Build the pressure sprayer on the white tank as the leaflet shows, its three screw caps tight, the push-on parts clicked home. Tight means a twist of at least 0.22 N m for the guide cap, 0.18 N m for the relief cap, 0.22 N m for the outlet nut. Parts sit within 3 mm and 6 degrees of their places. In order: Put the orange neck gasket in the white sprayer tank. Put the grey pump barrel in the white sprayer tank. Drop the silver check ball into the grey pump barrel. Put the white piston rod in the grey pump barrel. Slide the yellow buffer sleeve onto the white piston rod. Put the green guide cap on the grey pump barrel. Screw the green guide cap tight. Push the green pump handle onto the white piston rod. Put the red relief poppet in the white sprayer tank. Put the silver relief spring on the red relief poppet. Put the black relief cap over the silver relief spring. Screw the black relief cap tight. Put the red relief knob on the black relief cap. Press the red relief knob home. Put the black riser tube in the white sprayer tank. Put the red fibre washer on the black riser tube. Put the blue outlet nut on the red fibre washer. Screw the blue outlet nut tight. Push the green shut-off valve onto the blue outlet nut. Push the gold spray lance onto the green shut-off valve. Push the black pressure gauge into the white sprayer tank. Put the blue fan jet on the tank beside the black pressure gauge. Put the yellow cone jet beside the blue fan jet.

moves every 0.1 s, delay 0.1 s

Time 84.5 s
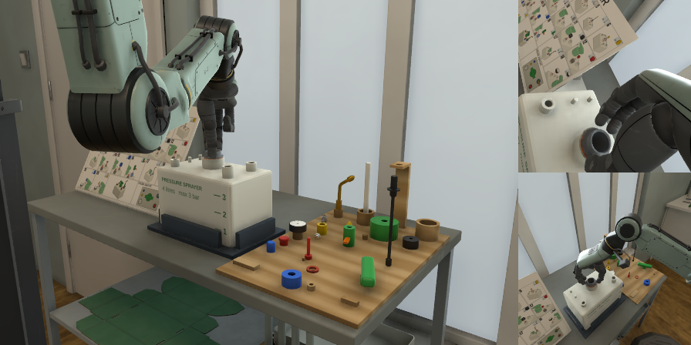C514 R472550501501600501494499600041t520526649i531586650m508586650r487548579e456518391

R500482501
R500483500
R500489500
hold
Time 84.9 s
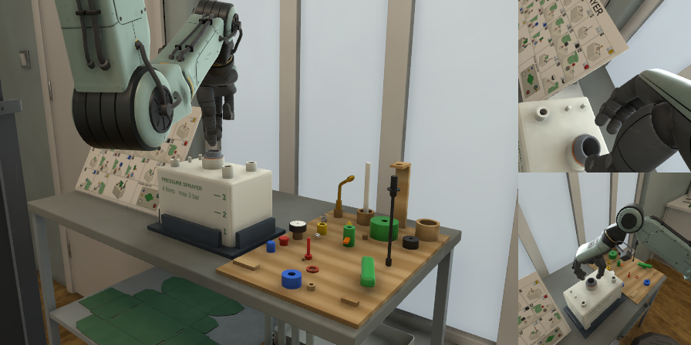C514 R472543501501600501494499600041t520526649i531586650m508586650r487548580e457517393

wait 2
Rt500499500i499502500m500499500
Rt500491501i498512502m499491496
Rt500477502i495525502m498471473
Rt500467500i494532499m499470455
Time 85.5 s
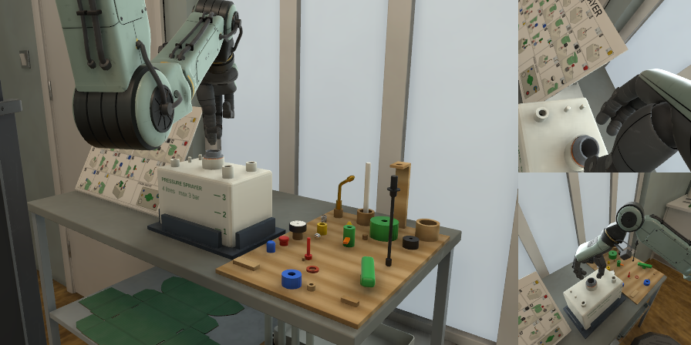C514 R472542501501600501494499600047t519521650i530594652m508579647r487548580e457517394

Rt500471497i493525496m500482454
Ri493513496m501494472
hold
Rm501499493
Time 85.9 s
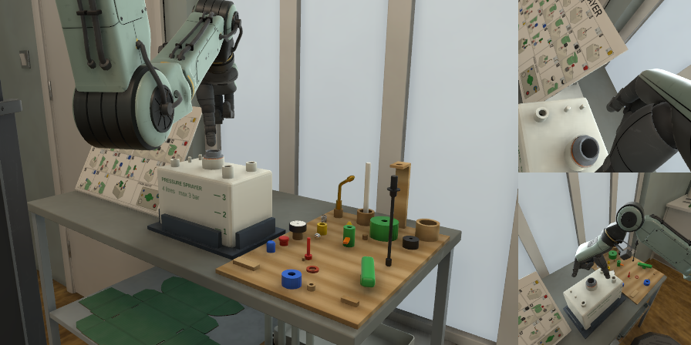C514 R472542501501600501494499600080t519488648i521622650m507553595r487548580e457517394

hold
hold
Rm500500499
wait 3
R510502499501499497500t500507501i500497500
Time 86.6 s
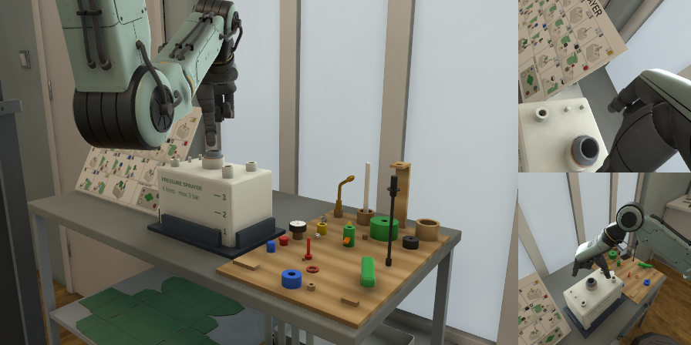C514 R472542501501600501494499600081t519487647i520622649m508552590r487548580e457517394

R521503498501497494500t500511501i500494500
R527504498501496492500t500512501i500492500
R529504498502497492500t500511500i500492499
R530505498501497492500t500511500i500492500
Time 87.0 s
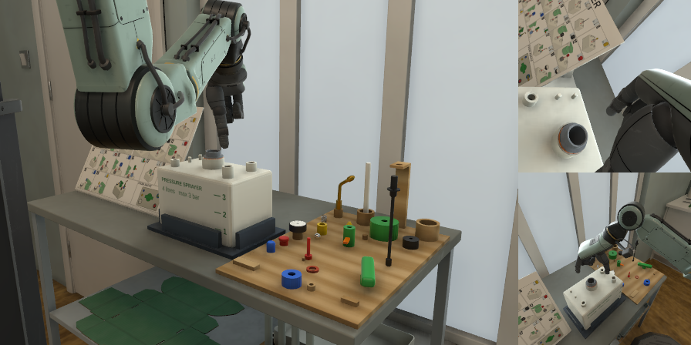C514 R480543501508600503490498599067t520498649i520614650m508552590r487548580e458517393

R529505498501496491500t500510499i500491500
R529505498502496491500t500510494i500490495
R529505497502496492500t501511487i500489489
R529506497501496492500t501510484i501490485
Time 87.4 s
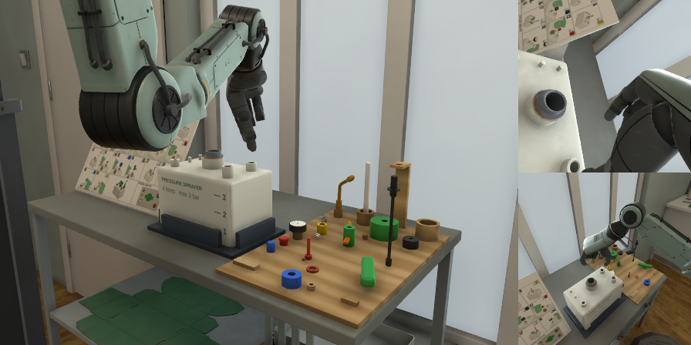C514 R493546500521598506484498599047t520512647i520602649m508552590r487548580e460517392

R529506497501497491500t501506488i502491486
R529509496501497491500t501506492i502492491
R527511495502496492500t501507496i501491496
R526513493502497493500t501510498i501494499
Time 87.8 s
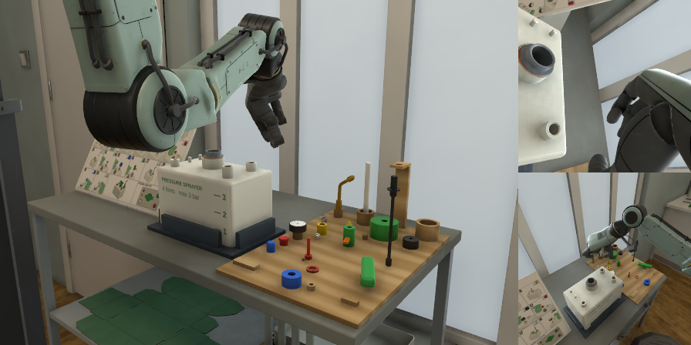C514 R507549499532594509478498598029t521523631i522588631m508552590r487548580e461517392

R524516492501497493500i501495500
R522519492501497493500t500505500i500495500
R520522491501498494500t501500500i500496500
R517524489501498495500t501500500
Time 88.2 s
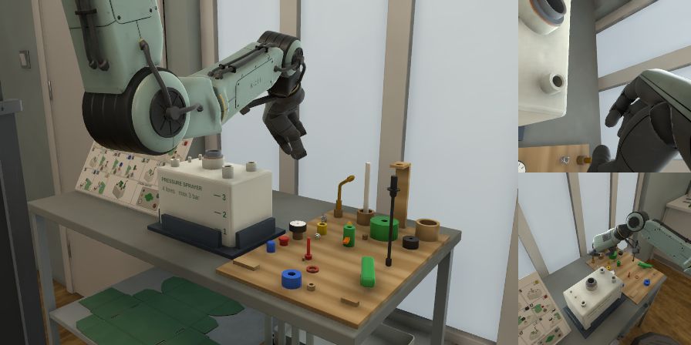C514 R518555496541590513473499596015t522532629i523580630m508552590r487548580e462517389

R514525489501498496500t500502500
R511526488501499497500t499500499i500498499
R509527488500499497500t500504498i501495498m500500497r500501498
R508527488500499497500t500500499i500499500m500500499r500501500
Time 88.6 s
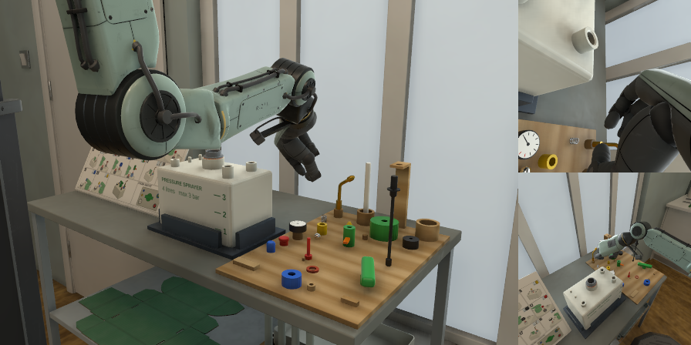C514 R525567491546588515471499596013t522533629i523578630m508552590r487548580e461518386

R508527488t500504499i500497499m500500499r500500499
R507528487501499498500t500500501i500503501m500500502r500500501
R506528488
R506526488500500498500r500500501
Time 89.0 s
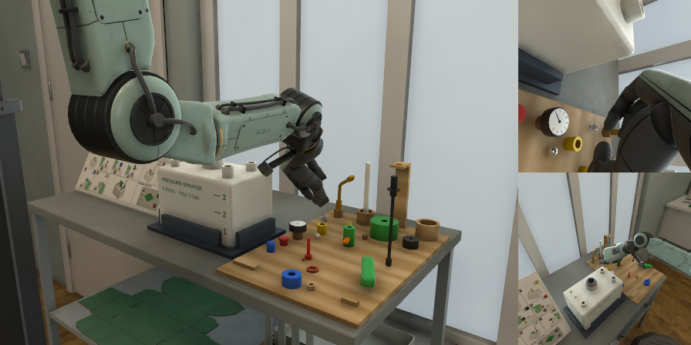C514 R529579486549586516469500595009t522536627i524575629m508552588r487549579e460518383

R506522490
R503513494500499499500
hold
R500500500500500500500
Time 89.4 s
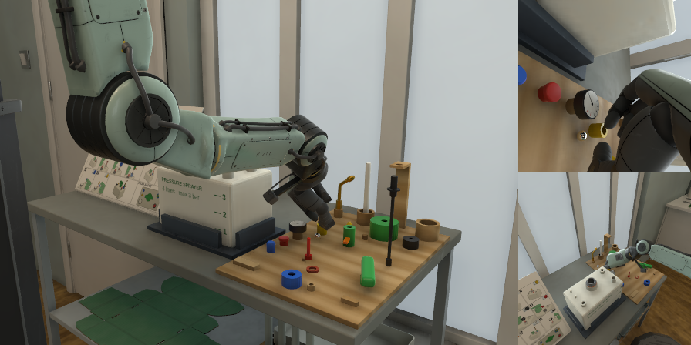C514 R531588482550585517468500595011t522535628i524578630m508552590r487549580e460518382

hold
R500501500
R499507501
R499513501
R499514501
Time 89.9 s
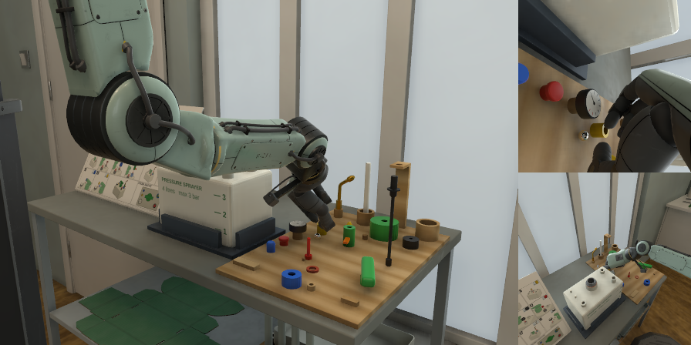C514 R531589482550585517468500595011t522535628i524578630m508552590r487549580e460518383

R500512501
R500510500
R500507500
R500504500
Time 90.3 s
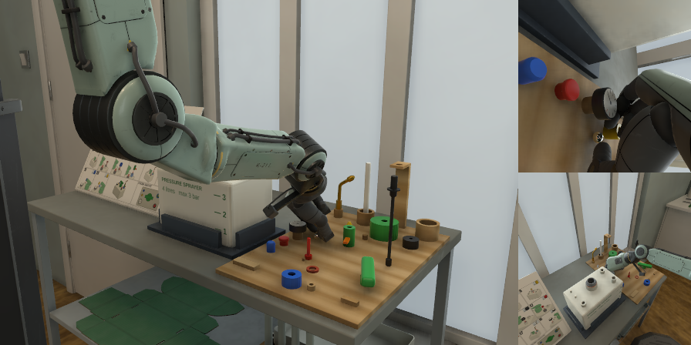C514 R531595482550585517468500595011t522535628i524578630m508552590r487549580e461518384

hold
Ri499500500
hold
Rt500501500i500499500
Rt500504500i501496500
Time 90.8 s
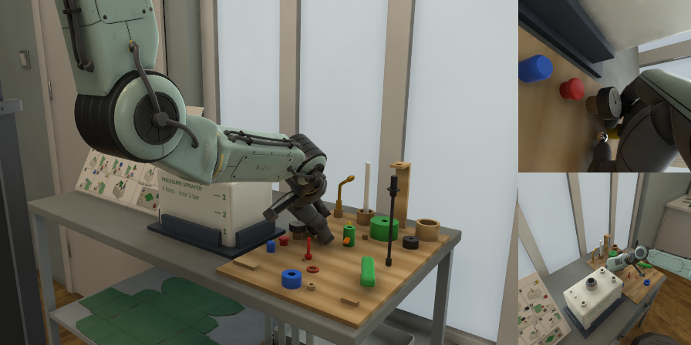C514 R531596482550585517468500595011t522535628i523578630m508552590r487549580e461518384

hold
Rt500503500i500496500
Ri500496500
Rt500501500i500496500
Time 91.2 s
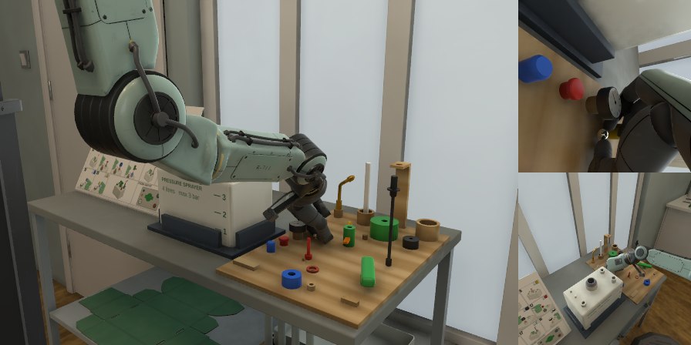C514 R531596482550585517468500595005t522539628i524574630m508552590r487549580e461518384

Rt500502500i501496500
Rt500503500i501496500
Rt500503500i501496500
Rt500500499i499500500
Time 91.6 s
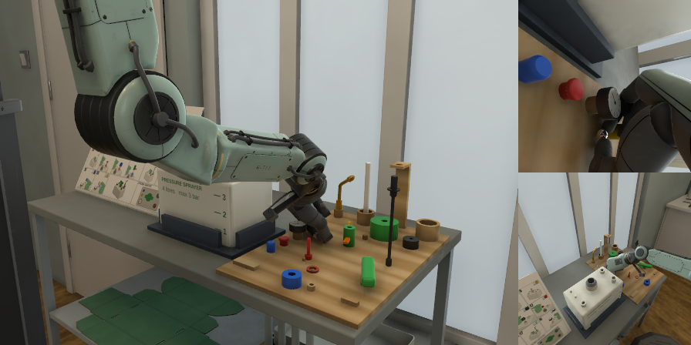C514 R531596482550585517468500595001t522541629i525569630m508552590r487549580e461518384

Rt500502499i500498499m500500497r500500498
Rt500502498m500499496r500500496
Rt501504499i501497499
Rm500500496r500500496
